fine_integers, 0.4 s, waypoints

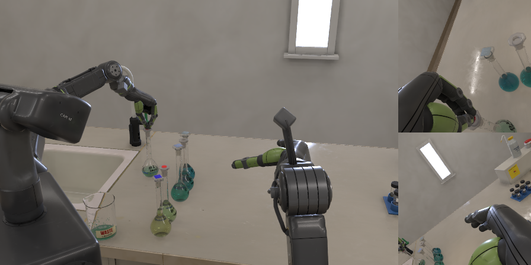R 431 -113 1282, -5 94 -33, 100 7 3, 96, tips 15 -12 123, 21 106 124, 4 106 125, -13 107 122, -28 104 102. L 519 576 1096, 2 0 -100, -98 20 -2, 0, tips 15 -45 124, 24 -52 125, 6 -50 125, -10 -42 56, -22 -42 51. Camera -63 -668 1641, 49 78 -39, 84 -54 -1
43076,-11310,128182,-13875,-15144,-10119,9600,1493,-1202,12307,2112,10563,12425,394,10631,12533,-1255,10666,12163,-2815,10434,10224,51891,57591,109603,-19774,24274,-177,0,1547,-4489,12356,2376,-5167,12493,627,-5002,12486,-1037,-4236,5623,-2156,-4166,5114

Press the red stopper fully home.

43577,-10866,128109,-13914,-15135,-10037,9600,1492,-1200,12307,2112,10562,12425,393,10631,12533,-1256,10666,12164,-2816,10434,10224,50320,56365,113042,-19352,23728,-27,9600,1547,1175,12314,2375,-10574,12400,643,-10547,12578,-1033,-3989,6559,-2159,-3983,5613
